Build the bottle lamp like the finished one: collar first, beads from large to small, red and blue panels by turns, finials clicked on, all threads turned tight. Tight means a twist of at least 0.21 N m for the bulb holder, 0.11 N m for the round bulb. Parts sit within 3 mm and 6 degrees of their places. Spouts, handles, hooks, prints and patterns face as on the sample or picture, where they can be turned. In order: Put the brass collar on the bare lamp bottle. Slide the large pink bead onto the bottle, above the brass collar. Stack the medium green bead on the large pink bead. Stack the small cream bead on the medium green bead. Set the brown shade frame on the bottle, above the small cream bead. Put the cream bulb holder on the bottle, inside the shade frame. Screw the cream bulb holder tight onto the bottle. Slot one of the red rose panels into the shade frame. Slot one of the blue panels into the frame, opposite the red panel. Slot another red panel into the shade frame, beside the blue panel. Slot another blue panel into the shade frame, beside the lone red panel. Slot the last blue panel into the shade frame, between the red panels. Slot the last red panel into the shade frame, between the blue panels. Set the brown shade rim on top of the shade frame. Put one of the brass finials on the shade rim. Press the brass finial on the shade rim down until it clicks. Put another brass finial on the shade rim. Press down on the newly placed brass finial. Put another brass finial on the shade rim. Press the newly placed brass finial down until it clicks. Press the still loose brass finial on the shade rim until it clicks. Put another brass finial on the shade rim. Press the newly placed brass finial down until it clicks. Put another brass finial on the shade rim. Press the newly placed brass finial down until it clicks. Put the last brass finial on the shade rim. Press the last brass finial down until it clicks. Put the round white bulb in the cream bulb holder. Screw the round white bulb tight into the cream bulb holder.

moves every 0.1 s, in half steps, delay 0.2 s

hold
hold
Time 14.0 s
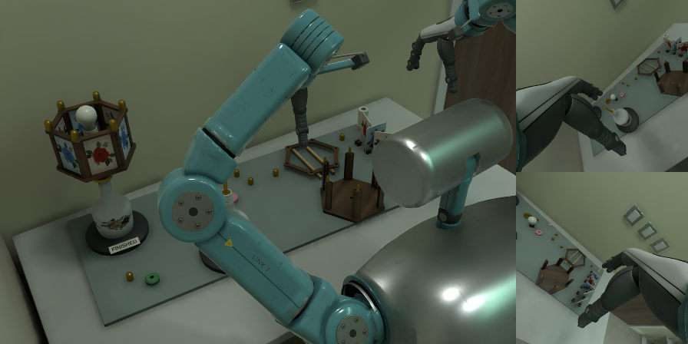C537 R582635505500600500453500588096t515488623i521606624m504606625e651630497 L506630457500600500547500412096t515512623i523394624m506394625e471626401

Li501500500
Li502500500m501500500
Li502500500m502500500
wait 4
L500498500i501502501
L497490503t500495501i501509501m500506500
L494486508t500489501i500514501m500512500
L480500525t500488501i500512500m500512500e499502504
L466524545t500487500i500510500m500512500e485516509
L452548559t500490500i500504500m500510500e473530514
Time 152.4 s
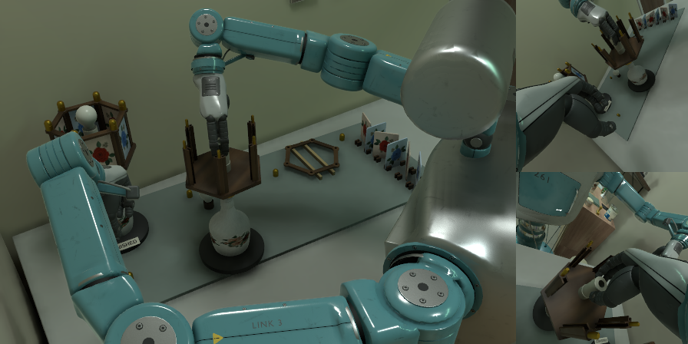C537 R475655480500600499500499400024t515528625i524568626m506568626e539622498 L436653423500600500498500400034t515478624i524429625m507429625e466629341

R502502501500568500500t502519494i498490497m499488497
R503502500500588500500t504528488i498483494m499484494
R503502500500598500500t504528488i498483494e584486574
R503502500499602502500t504529488i498482495m500486495
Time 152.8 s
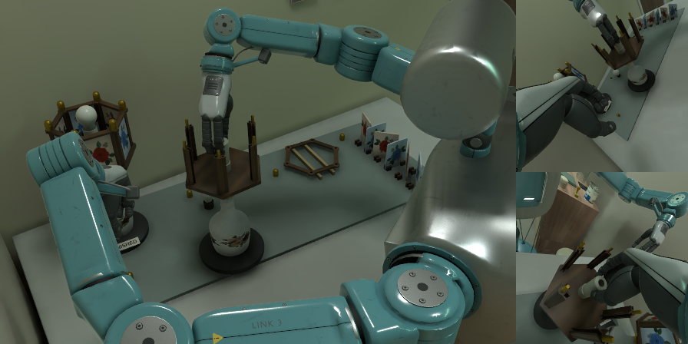C537 R475655481500600500457500410020t514531624i524567625m506565625e551623513 L436653424500600500498500400034t515478624i524429625m507429625e466629341

R503500500499602502500
R504502498499600502500t505529488i497483495
R503502497500600500500t507529488m499485494
R503502497500600500500e501442480
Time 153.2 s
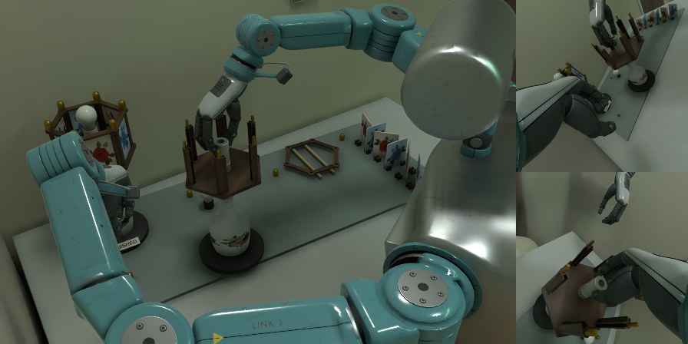C537 R476655481499600500408499461019t512531624i525566625m507565625e563615521 L436653424500600500498500400034t515478624i524429625m507429625e466629341

R500502497500600500500
R500504497500602500500e465448451
R500504497501604498500
R500504497501604498500
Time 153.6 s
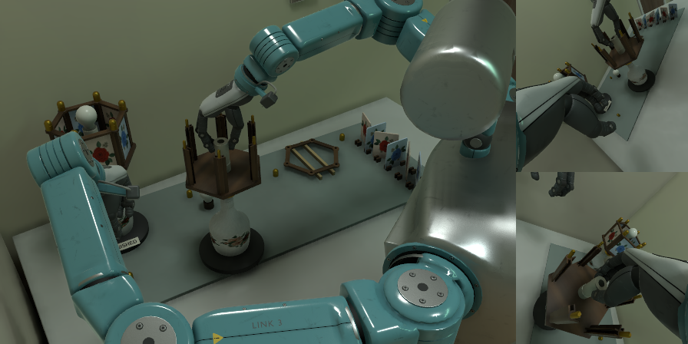C537 R476655480499600500409499541019t513531624i524566625m506564625e560604514 L437653424500600500498500400034t515478624i524429625m507429625e466629341

R498504496503594500500e444476426
R497504497503576500500
R498504499501564498500
R498504499501558498500t508529488
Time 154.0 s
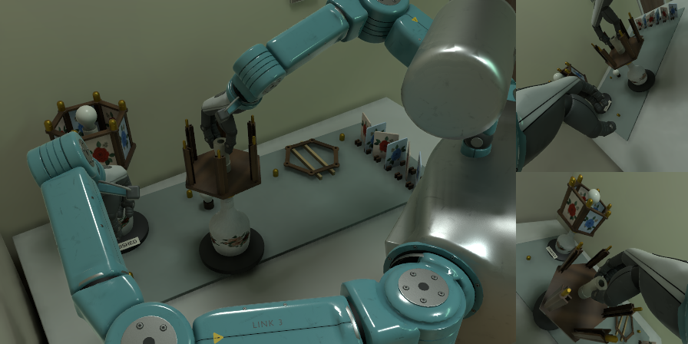C537 R476655480499600501445498583019t513531624i524566625m506564625e550599501 L437653424500600500498500400034t515478624i524429625m507429625e466629341

R498504499501558498500
R498504499500558500500
R496504499500558500500
R496504499501556498500
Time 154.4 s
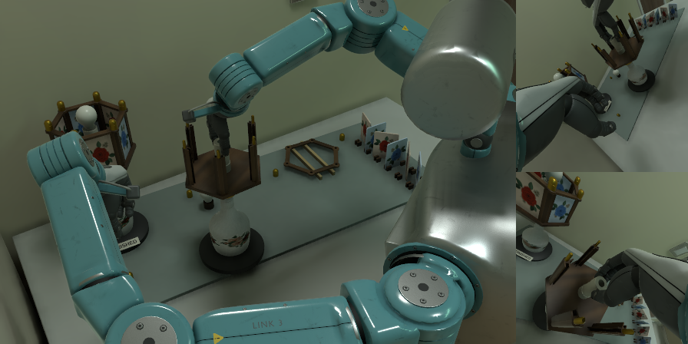C537 R476655480499600501489499599019t513531624i524566625m506564625e542601492 L437653423500600500498500400034t515478624i524429625m507429625e466629341

R496504499501556498500e466536457
R497504500500554500500
R497504500500542500500t509530487
R497504500500524500500
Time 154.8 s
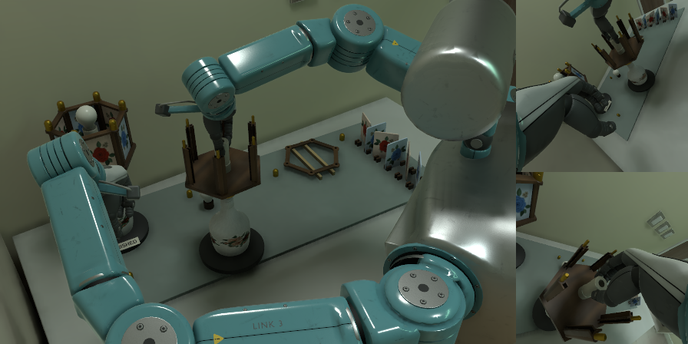C537 R475655479500600502523499597019t513531624i524566625m506564625e536606483 L437653423500600500498500400034t515478624i524429625m507429625e466629341

R497504500500510500500
hold
Rt511530488
hold
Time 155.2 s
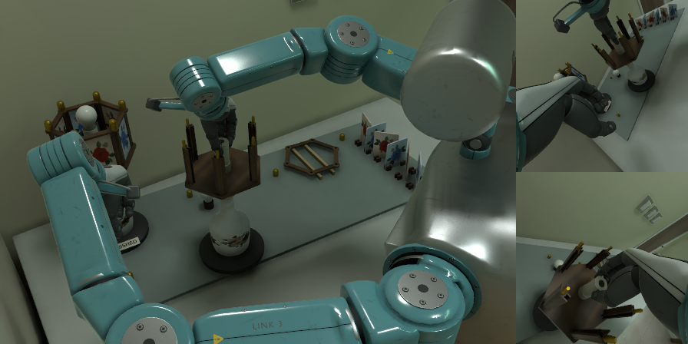C537 R475655479500600502533498594019t512531624i524565625m506564625e534608480 L437653423500600500498500400034t515478624i524429625m507429625e466629341

hold
Rt505516495i498492497m499493497
R497504500498498499500t499500500i500499500m500500501
R497504500498496499500t499499500i500501500m500501500
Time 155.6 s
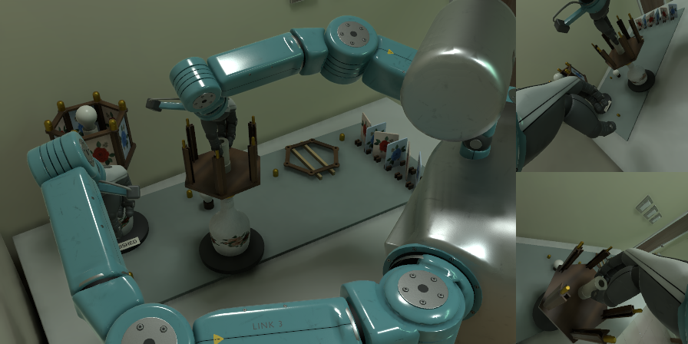C537 R475655479500600502533498594019t513530624i524566625m506564625e534608480 L437653423500600500498500400034t515478624i524429625m507429625e466629341

R498504499500490497500t500499500i500501500m501502500
R498504499501470498500t501499500i500502500m500502500
R500502500500446500500t501498500i500503500m500503500
R502500501500418500500t502492500i500507500m500507500e543470568
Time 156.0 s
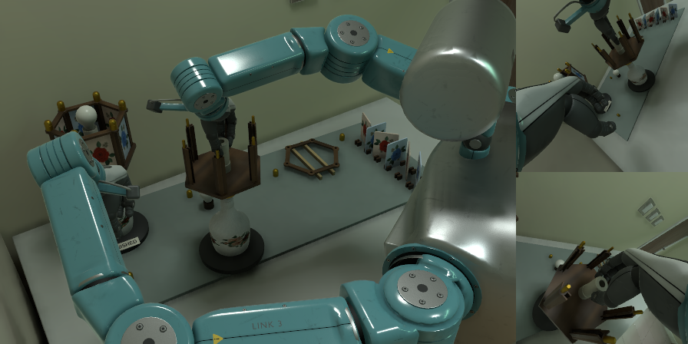C537 R475656479500600502519498598025t512528624i524569625m506567625e535607483 L436653423500600500498500400034t515478624i524429625m507429625e466629341

R502498501498398499500t502494500i500505500m500507500
R503498500498388499500i500501500m500503500
R503500500498386499500e569494590
R503500503498388499500m500498500
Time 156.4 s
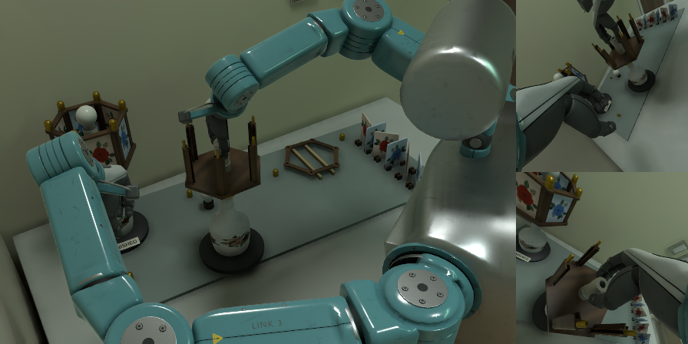C537 R475655480500600502457498590037t514522624i524573626m506574625e546603499 L436653423500600500498500400034t515478624i524429625m507429625e466629341

R502498501498388499500
R500500503497388500500
R499500504497392500500e547542553
R500500503499408502500
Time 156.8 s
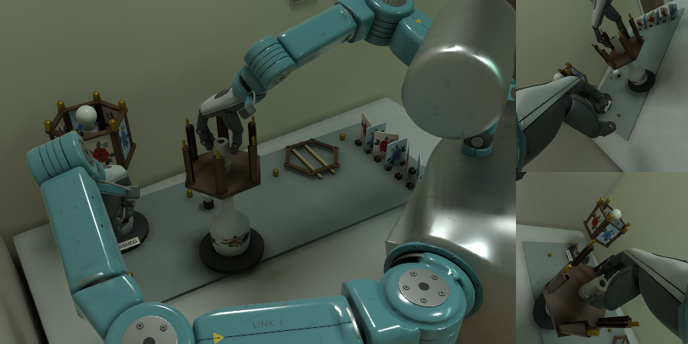C537 R476655480499600501405499530035t515521624i524572625m506572625e559607515 L436653424500600500498500400034t515478624i524429625m507429625e466629341

R499498502499428502500
R499498502500458500500
R499500502
hold
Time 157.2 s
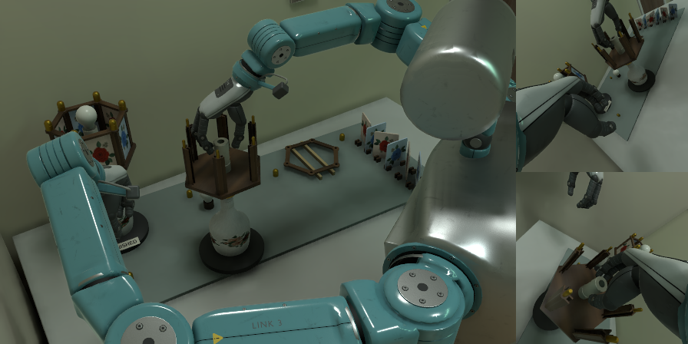C537 R476655480498600500402498478035t515521624i524572625m506572625e563614521 L436653424500600500498500400034t515478624i524429625m507429625e466629341

hold
Rt501505500i500495500m500495500
R500500500500502500500
Ri499494500m500495500
R500500500500504500500t500504500i499494500m500495500
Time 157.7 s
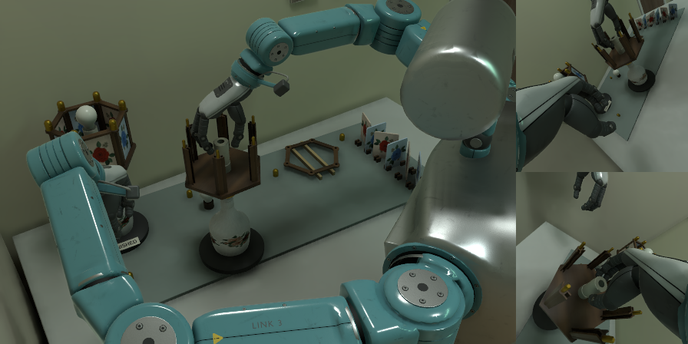C537 R476655480499600500403499478028t515525624i524568626m506568625e563614520 L436653424500600500498500400034t515478624i524429625m507429625e466629341

R500502500500506500500t500504500i500499500m500495500
R500502500500510500500t500499500i500498500m500499500
R502502501500526500500t501511497i499493498m500495497
R501502498500544500500t502522493i498487496m500489495
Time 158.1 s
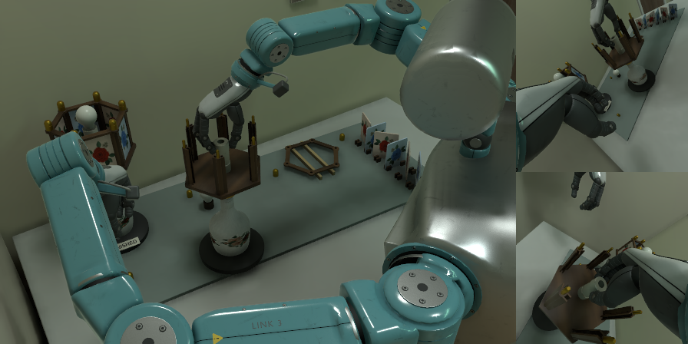C537 R475655480498600500402498481024t515527625i524566626m506565626e563613520 L436653424500600500498500400034t515478624i524429625m507429625e466629341

R501502498500554500500t503527490i498485495m499486494e490468481
R502502501500558500500t505528489i498485494m499485493
R502502501500558500500i497486495
R502502501500558500500
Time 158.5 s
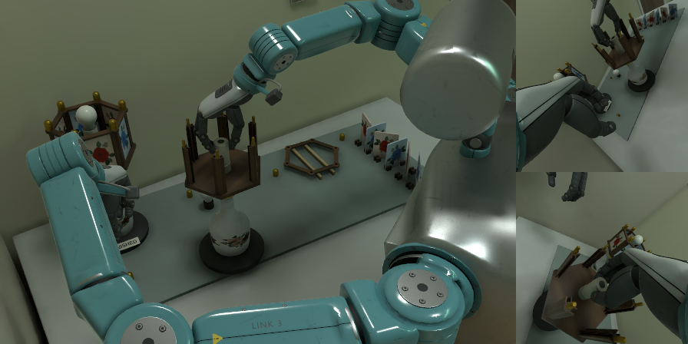C537 R475655480498600500401498512020t512529623i525564625m506566625e561608517 L436653423500600500498500400034t515478624i524429625m507429625e466629341

R502502501501558498500t508527490
R502502501501558498500m499484493e469478462
R502502501500558500500
R502504501500558500500t511527489
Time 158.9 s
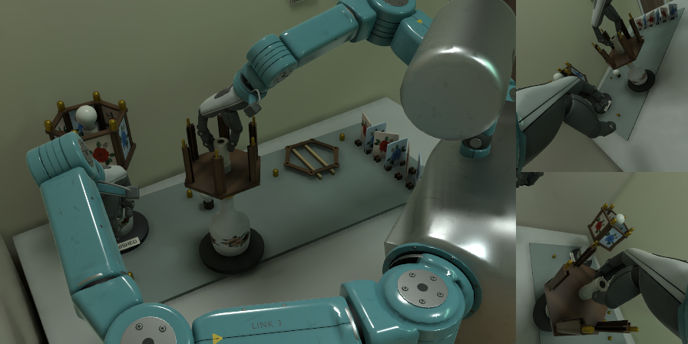C537 R475655480499600501416498555020t511530623i524563625m506566625e556604510 L436653423500600500498500400034t515478624i524429625m507429625e466629341

R503504503501554498500
R503504503500548497500
R503504503498534499500
R503504503500520500500t514526490i497486495
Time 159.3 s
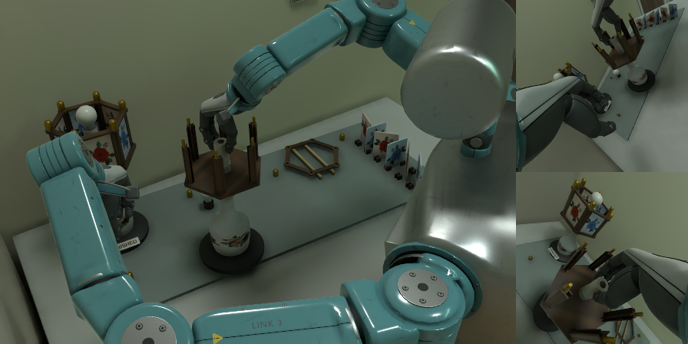C537 R475655479499600502439498579019t509531623i525563625m506566625e549602503 L436653423500600500498500400034t515478624i524429625m507429625e466629341

hold
R503504503500504497500t516527490m500484493
Re498494493
hold
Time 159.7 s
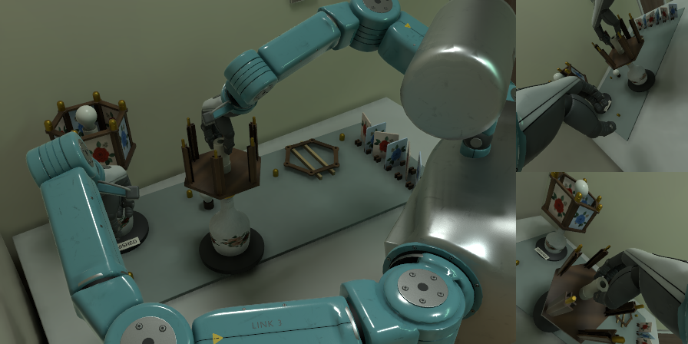C537 R475655479498600502449498586018t509531623i525563625m506566625e548602501 L436653423500600500498500400034t515478624i524429625m507429625e466629341

Rt517527489
hold
hold
Rt514521493i497489496m499487495
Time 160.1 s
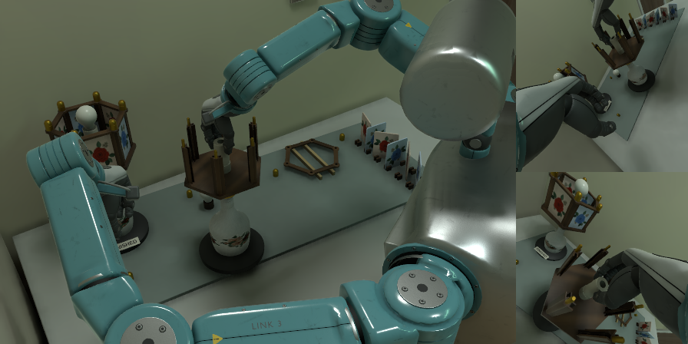C537 R475655479499600502449498586018t510531623i526563625m507566625e548601501 L436653423500600500498500400034t515478624i524429625m507429625e466629341

Rt505507499i498496499m500496499
Rt500499500i500501500m500501500
Rt500499500i500502500m500501500
Rt501499500i500502500m500501500
Rt501498500i500502500m500502500
Rt502494500i499506500m500505500
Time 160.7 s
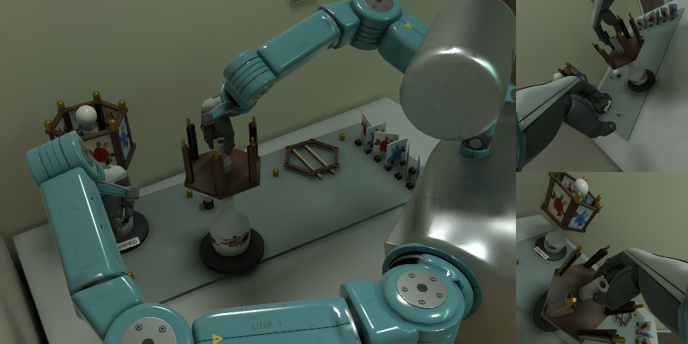C537 R475655480499600502449498586023t509528623i527565625m506567625e548602500 L436653424500600500498500400034t515478624i524429625m507429625e466629341

Rt504490501i498510500m500507500
Rt504493501m500505500
Rt503496501i498504500
Rt502499500i499500500
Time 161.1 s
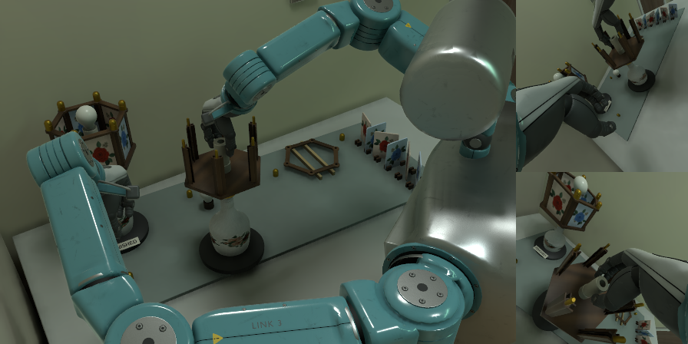C537 R476656480499600501449498586039t513520624i525574625m506574625e548602501 L436653424500600500498500400034t515478624i524429625m507429625e466629341

hold
Rt501500500
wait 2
R500490500t501504500i500496500m500496500
R500478500t501507499i500497500m500496499
R504456501500502500500t500501500i500499500m500498500
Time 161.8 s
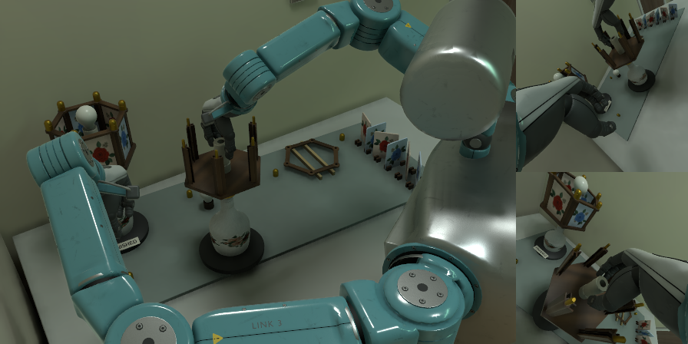C537 R475655480500600501449499586039t515520624i524574625m506574625e548601500 L436653424500600500498500400034t515478624i524429625m507429625e466629341

R511442506t500504500i500498500m500498500
R538448520500506500500t501514497i499493499m500493498
R567466539500512500500t500502500i500499500m500499500
R585490554502516501500t500496501m500502501e562486553
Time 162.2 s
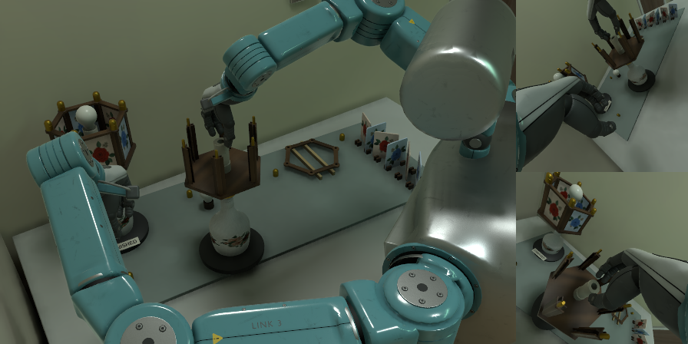C537 R477646481499600501450499587031t515524624i524571625m506570625e551597502 L436653423500600500498500400034t515478624i524429625m507429625e466629341

R590510558503518500500e567492554
R589524559501518498500e565504553
R586530559501518498500e565514553
R584532561501520498500e566516549
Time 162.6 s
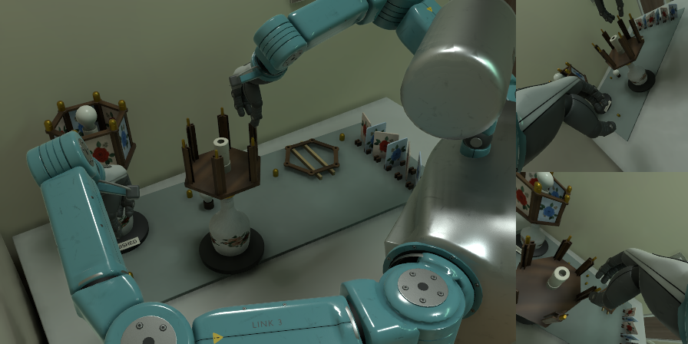C537 R497646493499600502462497593031t515524624i524570625m506570625e565596513 L436653424500600500498500400034t515478624i524429625m507429625e466629341

R584534561501520498500e569520546
R582536561500518500500e570526541
R578538563501518498500e574528539
R576538565501520498500
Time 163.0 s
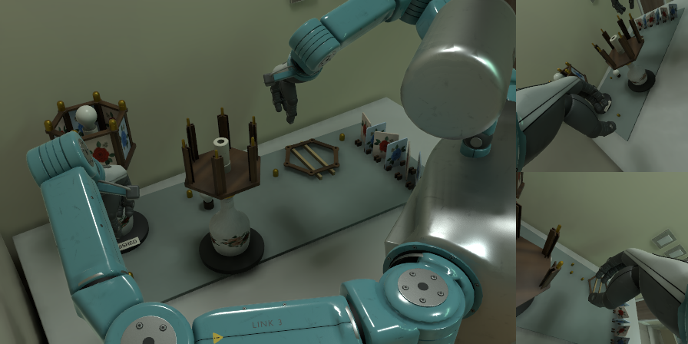C537 R515653506499600503475497597032t515524624i524570625m506571625e580600523 L436653424500600500498500400034t515478624i524429625m507429625e466629341

R576540565503520500500
R578540566503518500500
R578542566501518498500
R575542566501518498500
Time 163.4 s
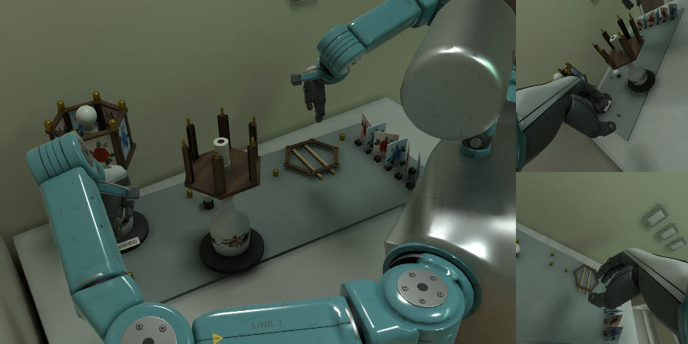C537 R529660518499600504487496599032t515524624i524570625m506571625e597609530 L436653424500600500498500400034t515478624i524429625m507429625e466629341

R572544566501520498500e581548509
R572544566503520500500e581546502
R572546566503518500500e581552496
R569548567501518498500e577552491
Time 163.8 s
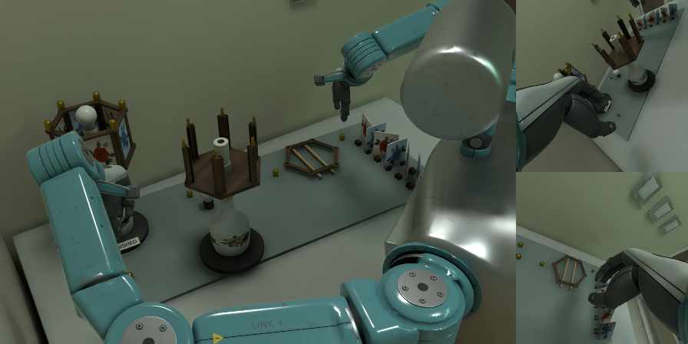C537 R547670534500600505503495600032t515524624i524570625m506571625e614619532 L436653424500600500498500400034t515478624i524429625m507429625e466629341

R568548568501518498500e571550486
R565550569502518501500
R565552569503520500500
R562558566503520500500
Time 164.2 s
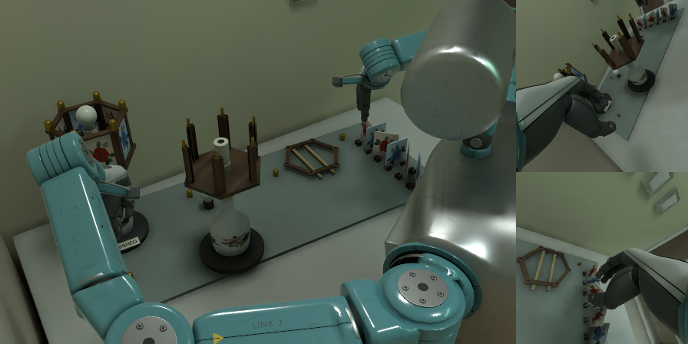C537 R560679546501600506514494599032t515524624i524570625m506571625e630630529 L436653424500600500498500400034t515478624i524429625m507429625e466629341

R558560562503518500500
R546558551501512498500
R532552536500508500500
R516540521502504501500
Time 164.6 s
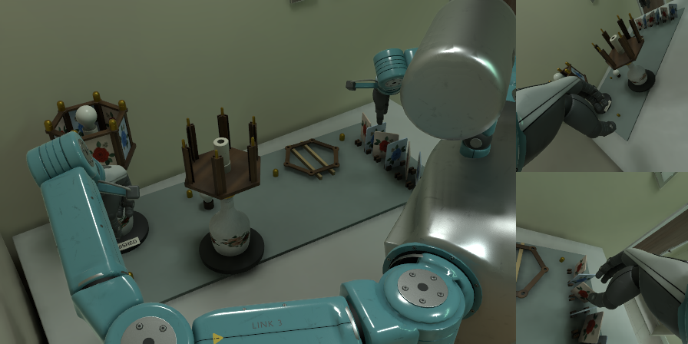C537 R573692559502600506527493596032t515524624i524570625m506571625e638636525 L436653424500600500498500400034t515478624i524429625m507429625e466629341

R508526509
R500512503
R500504500
hold
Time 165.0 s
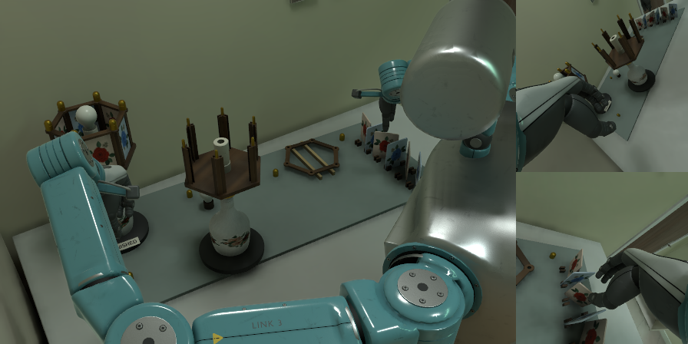C537 R576699564502600507530493595032t515524624i524570625m506571625e639637525 L436653424500600500498500400034t515478624i524429625m507429625e466629341

R500500500
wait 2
R500506500t500505500i500496500m500495500
R501512498
R503518500t500505500i500496500m500495500
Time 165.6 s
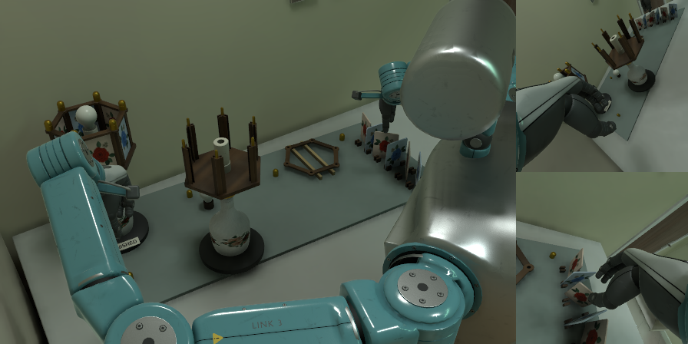C537 R576700564502600507530493595030t515525624i524570625m506570625e638637525 L436653424500600500498500400034t515478624i524429625m507429625e466629341

R504522501t500505500i500496500m500495500
R503530500i500496500
R500534500t499500500i500501500m500499500
R500530500t500507498i499497499m500496498
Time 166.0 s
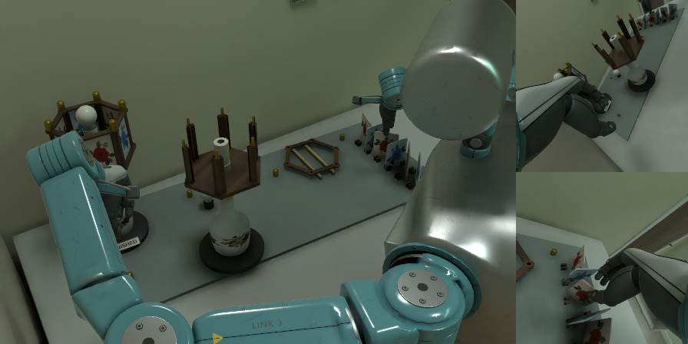C537 R577705564502600507530493595017t516531624i524564625m506563626e638637525 L436653424500600500498500400034t515478624i524429625m507429625e466629341

R500524500t500501500i500498500m500499500
Rt500505499i500498500m500497499
R500504500t501510497i499496499m500495498
Rt500498500i500499500m500501500
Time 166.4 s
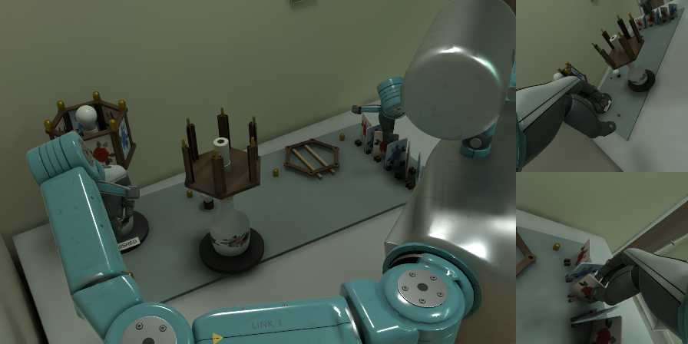C537 R577710564502600507530493595012t515534624i524562625m506561625e636636526 L436653424500600500498500400034t515478624i524429625m507429625e466629341

hold
Rt499493502
Rt500501501i500497501m500497501
hold
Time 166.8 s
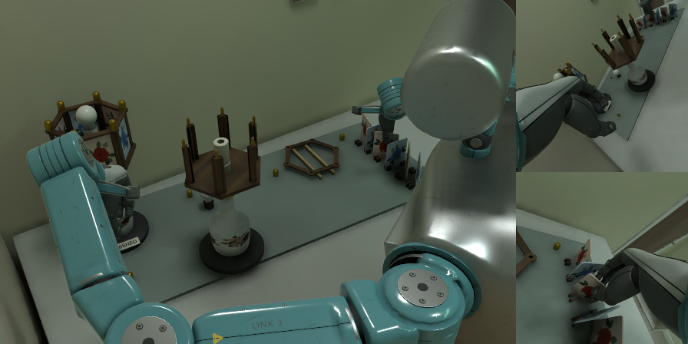C537 R577710564502600507530493595013t515533624i524561625m506561625e636636526 L436653424500600500498500400034t515478624i524429625m507429625e466629341

Rt500505500i500495500m500495500
Rt500504500i500494500m500495500
Rt500504500i500494500m500495500
Rt500504500i500494500m500495500
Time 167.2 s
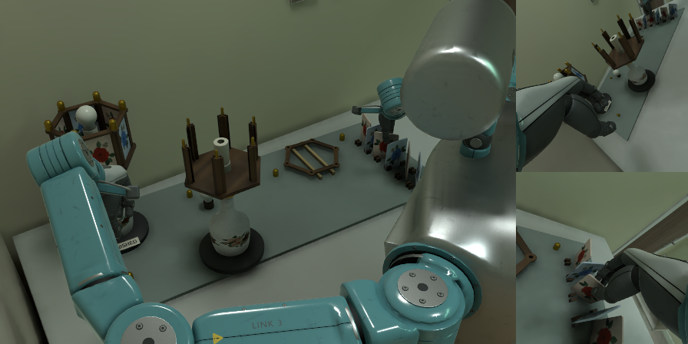C537 R577710564502600507530493595003t515537624i524556626m507556625e636636526 L436653424500600500498500400034t515478624i524429625m507429625e466629341

Rt500501499i500498499m500499499
Rt500506498i499497498m500498498
Rt501511496i498495497m499496497
Rt502513496i499498498
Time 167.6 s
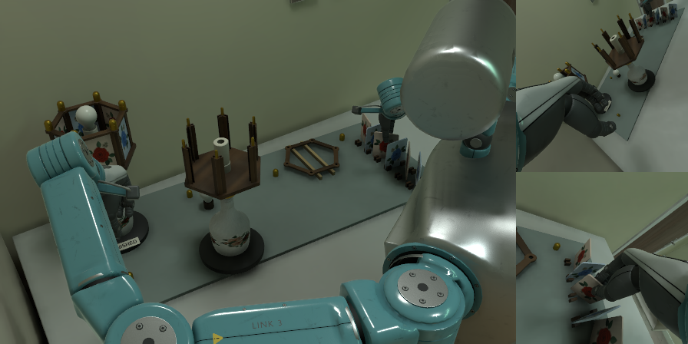C537 R577710564502600507530493595000t515537624i523551626m507554625e636636526 L436653424500600500498500400034t515478624i524429625m507429625e466629341

Rt502515495i500498498m499494498
Ri500497498
R500494500t502513496i500497498
R500484500
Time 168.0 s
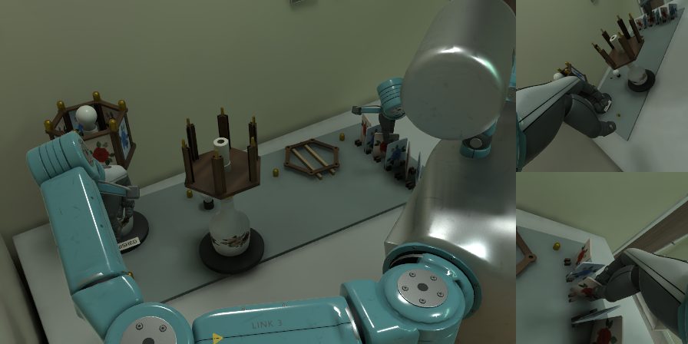C537 R577710564502600507530493595000t514538624i523550625m506553625e636636526 L436653424500600500498500400034t515478624i524429625m507429625e466629341

R500468500
R497456497
R479446488500498500500
R458440479500496500500
